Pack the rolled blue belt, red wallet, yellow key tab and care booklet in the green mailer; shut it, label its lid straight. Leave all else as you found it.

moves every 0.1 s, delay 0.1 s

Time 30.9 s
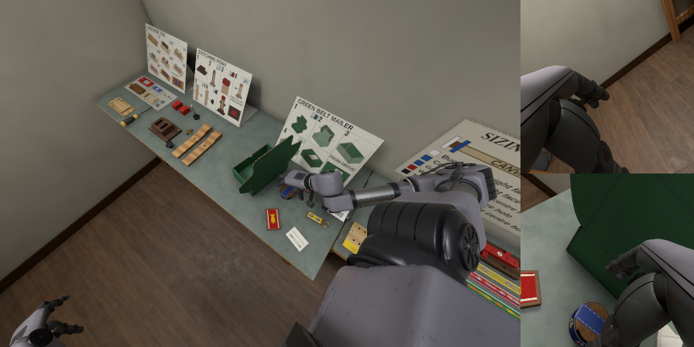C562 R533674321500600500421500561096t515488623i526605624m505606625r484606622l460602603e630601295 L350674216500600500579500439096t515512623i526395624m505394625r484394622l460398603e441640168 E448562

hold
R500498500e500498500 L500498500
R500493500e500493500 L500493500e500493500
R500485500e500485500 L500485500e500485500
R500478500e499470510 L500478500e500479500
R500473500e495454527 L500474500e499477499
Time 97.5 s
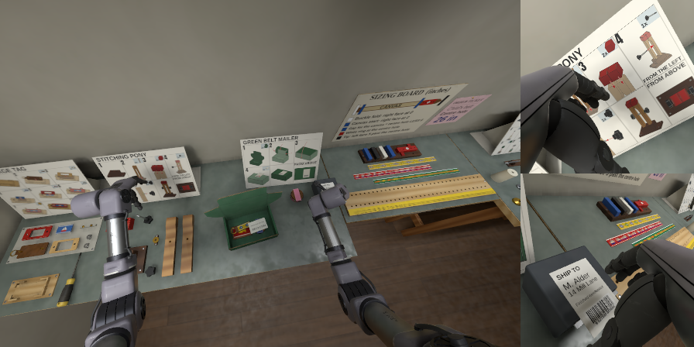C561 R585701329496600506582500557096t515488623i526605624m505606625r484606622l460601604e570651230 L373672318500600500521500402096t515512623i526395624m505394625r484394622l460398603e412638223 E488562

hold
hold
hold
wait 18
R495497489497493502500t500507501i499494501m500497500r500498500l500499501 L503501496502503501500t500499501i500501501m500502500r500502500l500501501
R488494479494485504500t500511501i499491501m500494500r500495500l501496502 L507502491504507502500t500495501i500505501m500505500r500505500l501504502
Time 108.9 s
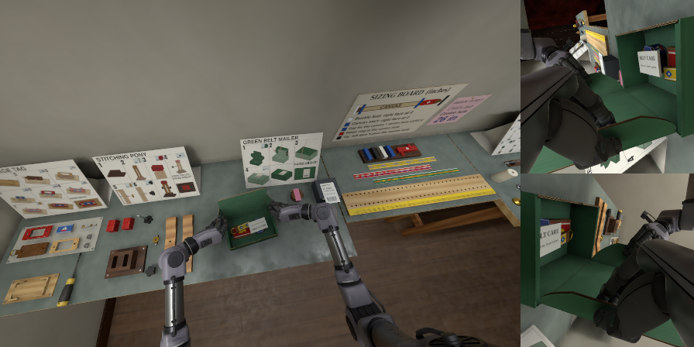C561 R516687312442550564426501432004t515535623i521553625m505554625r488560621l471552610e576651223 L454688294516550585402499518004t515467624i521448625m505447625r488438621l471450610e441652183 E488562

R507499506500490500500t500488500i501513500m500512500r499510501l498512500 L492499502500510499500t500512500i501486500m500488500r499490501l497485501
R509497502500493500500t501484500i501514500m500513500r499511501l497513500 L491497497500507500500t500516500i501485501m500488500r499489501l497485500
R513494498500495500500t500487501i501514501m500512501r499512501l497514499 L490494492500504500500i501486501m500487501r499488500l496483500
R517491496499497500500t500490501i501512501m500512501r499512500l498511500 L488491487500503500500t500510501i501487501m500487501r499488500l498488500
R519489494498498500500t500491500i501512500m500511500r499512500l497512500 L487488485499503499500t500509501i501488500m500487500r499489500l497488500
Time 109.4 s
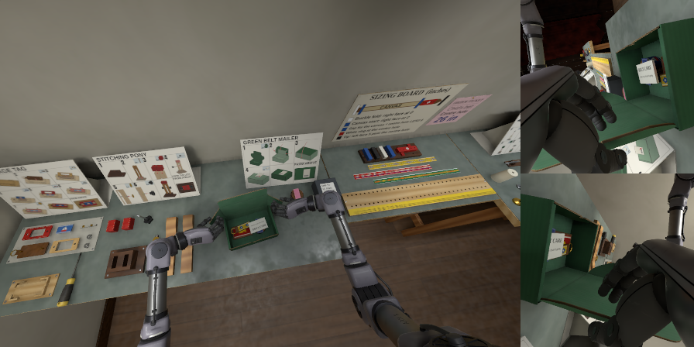C561 R521686314433550555437500422036t515519624i523569625m505570625r487573622l468568610e581650229 L450686293527550582405500532036t515482624i522431625m505432625r487425622l468432610e433650185 E488562

R517489496492501502500t500491500i501511500m500511500r499511500l498510500 L487488487494499494500t500509501i501489500m500488500r499490500l498490500
R513490500484505504500t500494500r499506500l498508500 L490489493488495488500t500505500l498492499
R506492506476509506500t500498500r500502500l499505499 L494493500482491482500t500502500r500498500l499495499
R501496509472511506500t500501500m500501500r500499500 L497495506480489480500t500499500m500499500r500501500
R498497510470512507500r500498500 L499496508479488479500t500498500r500503500
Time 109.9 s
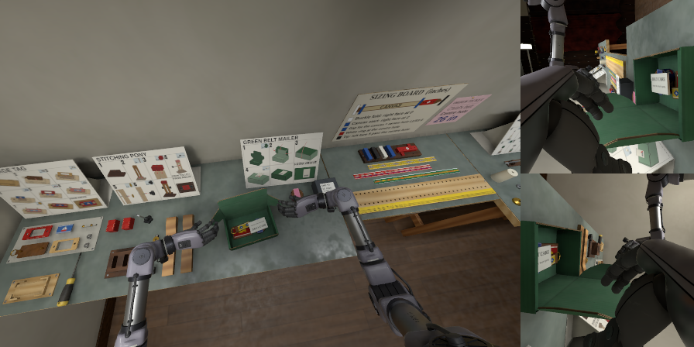C561 R528681313433558547433481428061t515508624i524584626m505584625r486587622l464583610e591646232 L445681288532557575405519526062t515493625i524416626m505416625r485411622l464417609e421646182 E488562

R498498509469513507500r500498500l500501500 L499497508478487478500r500503500
R498498510469513507500 L499498509477487478500r500503500
R497499510470512507500r500499500 L498498510477488478500
R497498512471512507500 L497498511479488478500
R497499512470512507500 L496499511478487478500
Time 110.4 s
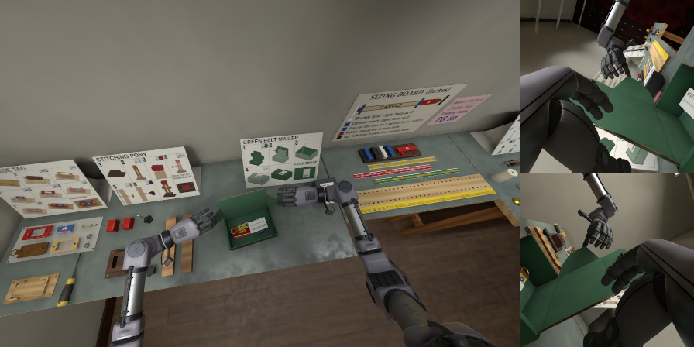C561 R526680317433570524426440470060t515509624i524584626m505584625r486585622l464585609e589645239 L444680292544570556422560486060t515491625i524416626m505416625r486415622l464416609e418646187 E488562

R497500513470513507500 L496501512478487479500
R496501514470513507500 L496501514478487479500
R496502515470512506500 L495501515478488478500
R495502516470512507500 L494502516478488478500
R495502516470513507500 L494503517478487479500
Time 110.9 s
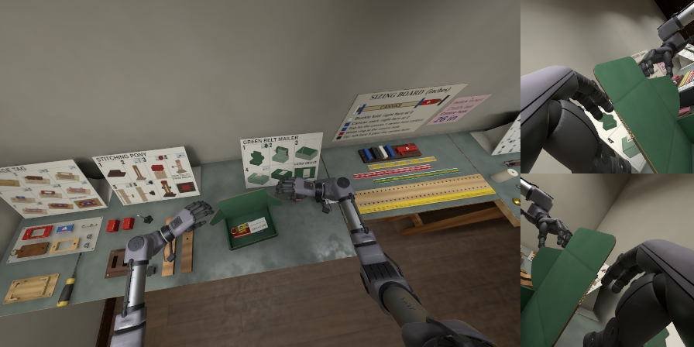C561 R525681323428569502432429518060t515509624i524584626m505584625r486585622l464585609e586645243 L443680298559569541452571448060t515491625i524416626m505416625r486416622l464416609e419646191 E488562

R495503516470513506500 L494504518478487479500
R495504517470513506500 L494505518478487479500
R495503517471512506500 L493505519479488479500
R496503514476510505500 L494504515482490483500
R497503510482508504500 L496503511487492487500
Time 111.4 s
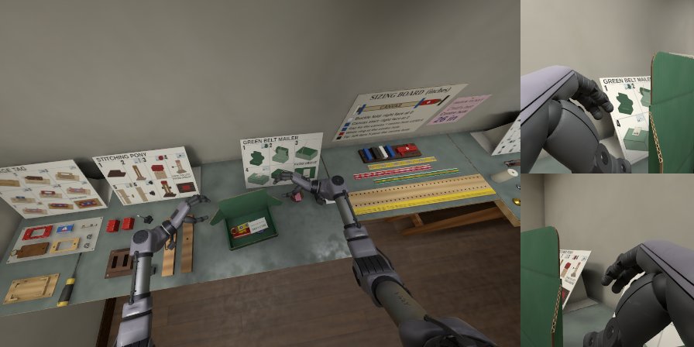C561 R522682331419556484450446568060t515509624i524584626m505584625r486585622l464585609e582645247 L440682307577557530493554416060t515491625i524416626m505416625r486416622l464416609e421647198 E488562

R498502506490505502500 L497502506493495493500
hold
hold
hold
R499500493 L503500493
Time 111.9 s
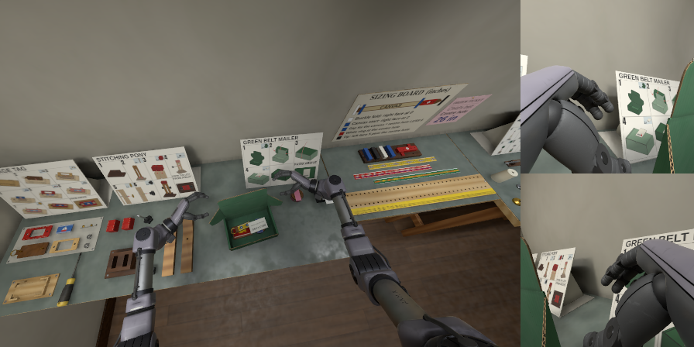C561 R521682334416551482457457579060t515509624i524584626m505584625r486585622l464585609e580645248 L439682310581550530506544410060t515491625i524416626m505416625r486416622l464416609e422648200 E488562

R498500486500499500500 L506500486500499500500
R497500480 L510501481
R496500480 L513500484
R493499481 L516499488
R491500482 L517500489
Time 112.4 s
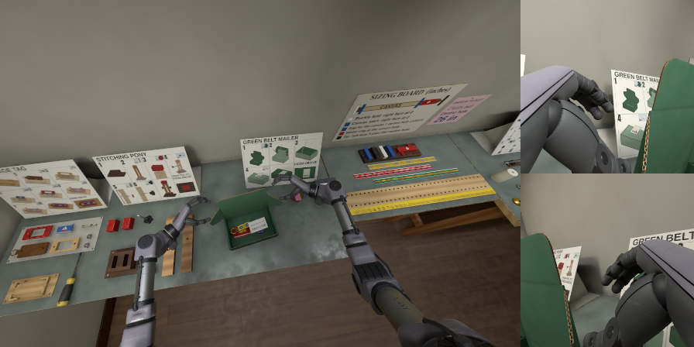C561 R519682326416551481456457579060t515509624i524584626m505584625r486585622l464585609e581648239 L444682303581551531507544410060t515491625i524416626m505416625r486416622l464416609e425649191 E488562

R489500484 L518500491
R487500485 L519500495
R486500488 L519500498
R485500490t501500500 L519500500t501500500
R485500493 L517500502t502500500
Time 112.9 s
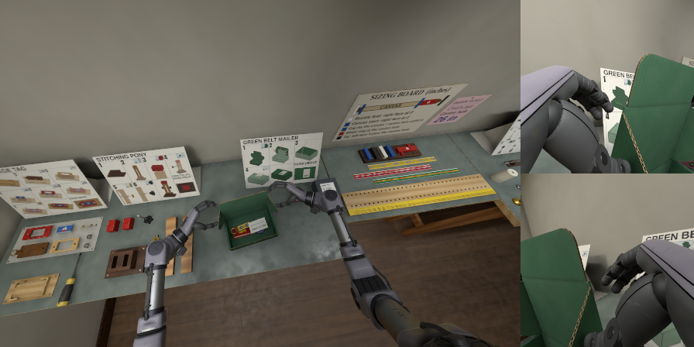C561 R514682319416551481456457579060t514509624i524584626m505584625r486585622l464585609e579650233 L452682300581551530506544410060t514491625i524416626m505416625r486416622l464416609e431650188 E488562

R485500495 L515500503
R491501495502500501500t502501500 L509501501501500501500t502499500
R498502494504500502500 L505502496504500501500
R502504490507500502500 L504504491507500502500t502499500
R504506487510500503500 L504506487510500503500
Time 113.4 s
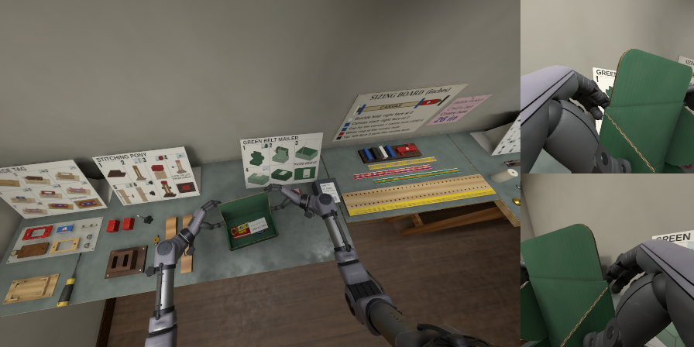C561 R509683315415550483456453577060t515509624i524584626m505584625r486585622l464585609e576651229 L458683300580551532505547412060t515491624i524416626m505416625r486416622l464416609e437651186 E488562

R504508484513500504500 L505508484513500504500
R505510483515500505500 L505510482516500504500
R505512482517500505500 L505512482517500504500
R505513483518500506500 L505513483518500505500
R505514482519500506500i500499500 L506513483519500505500t499500500i500502500
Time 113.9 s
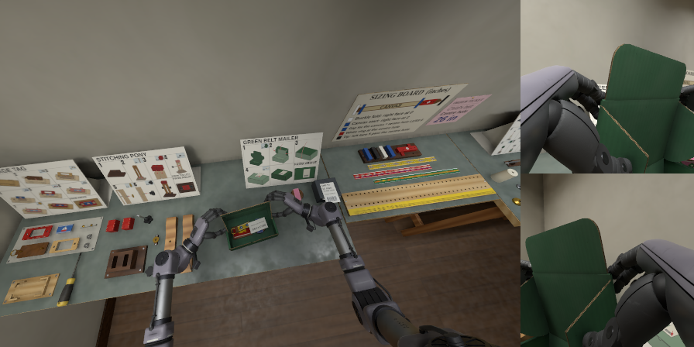C561 R511686308412547494460434564060t516509624i524585626m505584625r486585622l464585609e579650225 L460687293577547543502566425060t516490624i524414626m505416625r486416622l464416609e435650182 E488562

R505513483518500506500 L505513484518500505500
R504513484518500506500t500500501i500498500 L505514485518500505500i500503500
R504514486518500505500 L504515485519501506500
R504514487519499501500i500498500 L503514487517501509500
R505512490519499496500t500501500i500498500 L501512489514501513500i500503500
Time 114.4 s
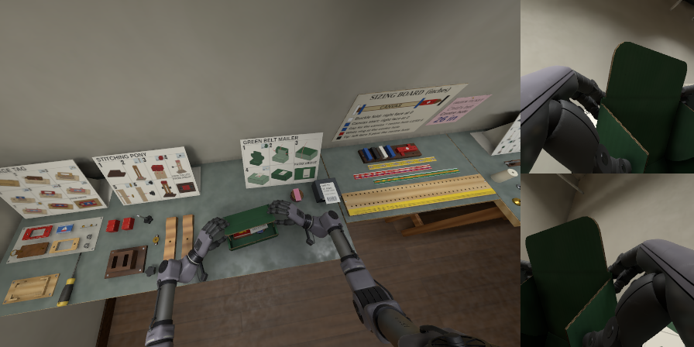C561 R514694300408537510468412535061t515509625i524585625m505584625r486585622l464585609e579650227 L463694284571537559492588454061t515491624i524415625m505416625r486416622l464416609e434651184 E488562

R505511491519498493500t500503500m500499500r500497500l501497500 L501511490512502516500i500504500
R505510492518498491500t500509499i500495500m500497500r501494500l501495500 L500510490510502517500
R505510494517497490500t501516498i499491499m500495499 L499510491509503517500
R505510494517497490500t500498500i500500499m500501500r500503500l499503500 L499510491509504517500
R504510495516496491500i500502500 L499510493509504516500
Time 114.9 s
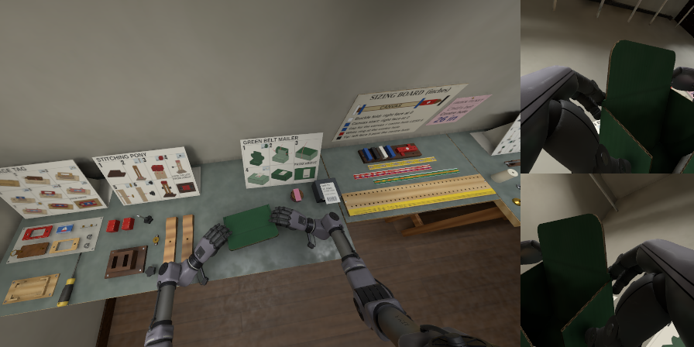C561 R517699296413545520455411504046t516520624i524581625m505581625r486579622l465580609e581650227 L462700279562544565465589472060t515491624i524416625m505416625r486416622l464416609e433650182 E488562

R504509495515496492500 L499509495508504515500
R504508497513496493500i500502501 L499509495507504514500
R503507497511496493500 L499507496506504512500
R501505498509496494500 L499506497504503510500
R501504499506497496500i500499500 L499504498503502507500
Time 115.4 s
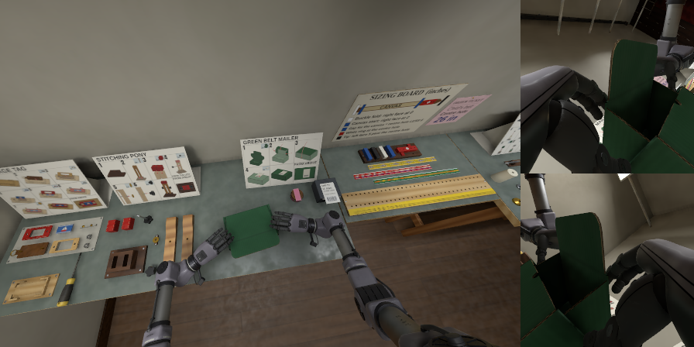C561 R518704295418550526444419480060t515510625i524586626m505584625r486585622l464585609e581650228 L462704277555550567443581487060t515491624i524416625m505416625r486416622l464416609e433650182 E488562

R500502500503499498500
R500501500
Li500503499
Ri500499500
R500499500i500501500m500498500r500498500l500498500 L499499500t500502500i500501500m500498500r500498500l500498500
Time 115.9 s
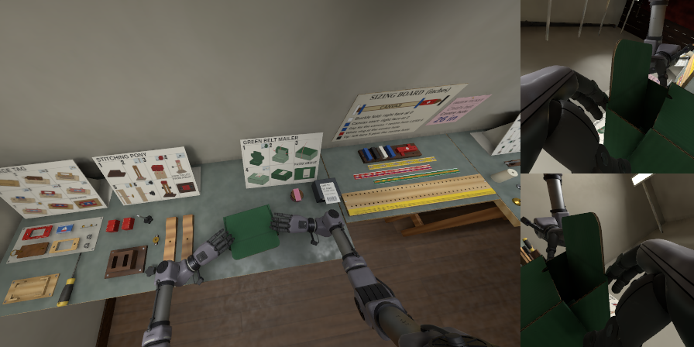C561 R519705295418551527443422475060t515510625i524585626m505584625r486585622l464585609e581650228 L461705277553551568439578489060t515491624i524416625m505416625r486416622l464416609e433650182 E488562

R502493502t500504500m500495500r500495500l501494500 L496491501t500505500i500496500m500495500r500495500l499495500
R504486504t500507500m500491500r501492500l502491500 L492481502t500509500i501491501m500492500r499491500l499493499
R506481506t500510500i500501500m500490500r501490500l502490500 L487474502t500511500i501487500m500490500r499490500l498493498
R507481506t500510500m500495500r501490500l501495500 L481475502499500500500t500511500i501490500m500489500r499490500l498492497
R512481508t500504500i500501500m500495500r500495500l501495500 L473479508493499498500t500511499i501492500m500489499r499491500
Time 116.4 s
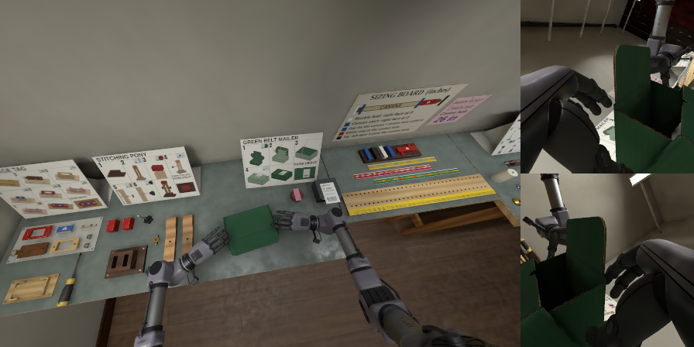C561 R521698297419552527443422476046t515519625i524587626m505574625r487573622l466574609e585649226 L456696278553552567439578488084t515503624i525404625m505404626r485404622l462407607e427648178 E488562

R518480509t500504500m500496500r500496500 L469484516486497496500t500509499i501491499m500490500r499493500l498493497
R522478503496499499500t500503499i500499500m500499500r500503500l500502500 L477495527478495494500t500506499r499493500l499493497
R523478492491497498500t501513497i499493500m500497499l499503500 L487506533472494493500
R519481478486496498500t502524493i499486499m500494498r500502500l500502500 L494512536470493492500
R512484468483496497500t500499501i500500499m500499500r500497500l501497500 L495513537469493492500
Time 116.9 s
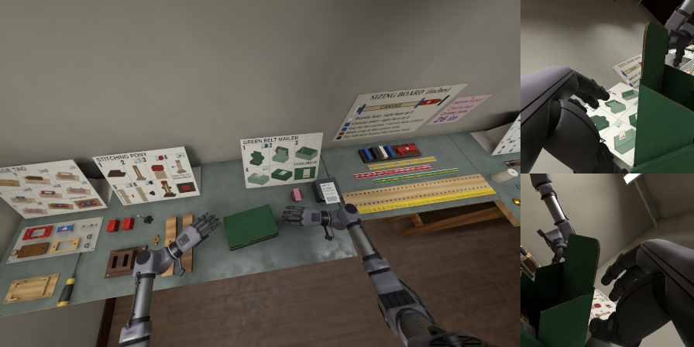C561 R530688296419555520441421481033t516529623i524583626m505570625r487574622l466574609e595645225 L446694288555567550448574458096t515512623i526395624m505394626r484394622l461400604e422647184 E488562

R506487462482495497500t499491502i500502500m500501501l501496500 L495511536469493493500
R503487463482495497500i500501500r500497500 L498509533469493493500
R499487463482495497500i499493500 L501506530469493493500
R494487463482495496500i499490500 L505504526468493493500
R488488464483495497500t500503500i500499500m500499500 L508501523469493493500
